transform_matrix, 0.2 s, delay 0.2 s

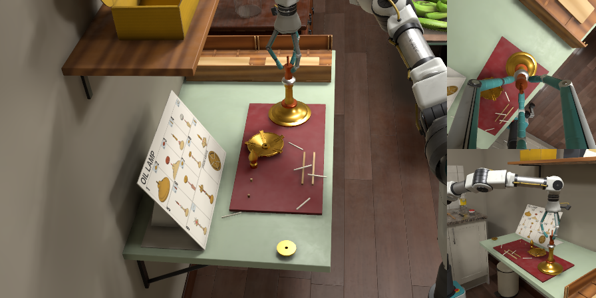R 403 -791 1037, 1 -1 -100, -100 -3 0, 37, tips 0 -25 199, 22 12 199, -21 12 199. Base. Camera 384 891 2134, 12 -75 -65, -99 -8 -10
matrix: 0.031 -1.000 0.005 0.403 -0.999 -0.031 -0.011 -0.791 0.012 -0.005 -1.000 1.037; gripper: 0.037; thumb: 0.000 -0.025 0.199; index: 0.022 0.012 0.199; middle: -0.021 0.012 0.199
base: 0.000 0.000 0.000

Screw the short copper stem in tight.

matrix: 0.863 -0.505 0.007 0.403 -0.505 -0.863 -0.009 -0.792 0.011 0.004 -1.000 1.037; index: 0.021 0.012 0.199
